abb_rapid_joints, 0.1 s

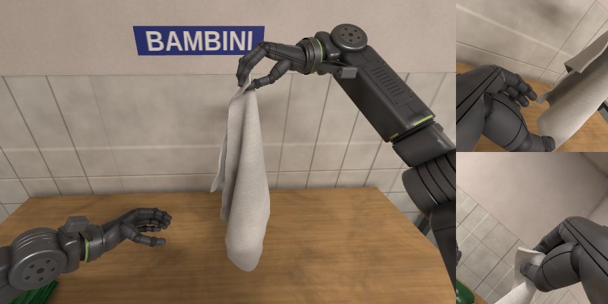R joints 94 38 -55 63 147 -79 -53, 545 -123 1412, -4 71 -70, -3 70 71, 0, tips 15 39 102, 13 50 105, 3 47 103, -11 43 102, -23 45 92. L joints 60 62 -71 121 80 -21 76, 482 63 1135, -13 -93 -36, -99 11 9, 48, tips 12 -9 104, 18 -70 105, 3 -70 105, -10 -70 102, -23 -72 91. Torso joints 815. Base. Head -10 30. Camera 144 -16 1510, 85 -15 -50, -18 -98 0
T_ROB_R: MoveAbsJ [94.2,37.6,-55.1,62.8,147.1,-79.5,-52.6], vmax, fine, tool0;
T_ROB_R: g_MoveTo 0.0;
T_ROB_R: Set_thumb [15.0,38.6,101.5];
T_ROB_R: Set_index [13.4,49.9,105.5];
T_ROB_R: Set_middle [3.3,46.6,103.5];
T_ROB_R: Set_ring [-10.9,42.9,102.4];
T_ROB_R: Set_little [-22.7,45.1,91.8];
T_ROB_L: MoveAbsJ [60.4,61.9,-70.6,121.1,79.6,-20.7,76.1], vmax, fine, tool0;
T_ROB_L: g_MoveTo 48.3;
T_ROB_L: Set_thumb [12.3,-9.0,104.4];
T_ROB_L: Set_index [17.9,-69.7,105.2];
T_ROB_L: Set_middle [3.2,-70.1,105.1];
T_ROB_L: Set_ring [-10.3,-70.2,101.9];
T_ROB_L: Set_little [-23.1,-72.3,91.3];
Set_torso [814.5];
Set_base [0.0,0.0,0.0];
Set_head [-10.1,30.0];

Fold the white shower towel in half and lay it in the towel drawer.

T_ROB_R: Set_thumb [16.3,60.7,88.5];
T_ROB_R: Set_index [16.9,30.3,97.2];
T_ROB_R: Set_middle [4.2,41.3,101.1];
T_ROB_R: Set_little [-22.6,45.1,91.8];
T_ROB_L: MoveAbsJ [56.5,58.6,-66.0,124.1,53.7,-27.4,101.0], vmax, fine, tool0;
T_ROB_L: g_MoveTo 48.6;
T_ROB_L: Set_thumb [12.4,-8.8,104.4];
T_ROB_L: Set_index [17.8,-69.8,105.2];
T_ROB_L: Set_middle [3.2,-70.3,105.2];
T_ROB_L: Set_ring [-10.3,-70.4,101.9];
Set_base [0.0,0.1,0.0];
Set_head [-10.2,30.1];
